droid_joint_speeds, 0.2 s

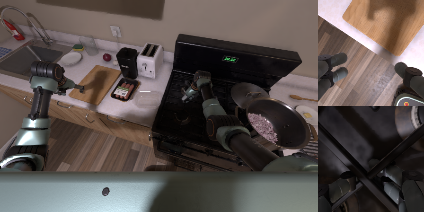R joints 40 0 47 11 -84 57, 627 -188 934, 4 20 -98, 53 -83 -15, 2, tips 0 -16 143, 12 5 145, -12 2 144. L joints 20 37 97 21 -97 102, 562 488 1108, 32 26 -91, 24 -95 -19, 66, tips 0 42 142, 12 -40 142, -12 -41 143. Torso joints 893. Base. Head 0 57. Camera 129 3 1641, 54 0 -84, 0 -100 0

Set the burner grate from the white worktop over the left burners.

[0.00, 0.01, -0.01, 0.00, 0.00, 0.00, 1.00, 0.000, 0.000, 0.000, 0.000, 0.000, 0.000, 0.000, 0.000, 0.000, 0.00, 0.00, -0.01, 0.00, 0.01, 0.00, 0.48, 0.000, 0.000, 0.000, 0.000, 0.000, 0.000, 0.000, 0.000, 0.000, 0.000, 0.000, 0.000, 0.00, 0.00, 0.00]
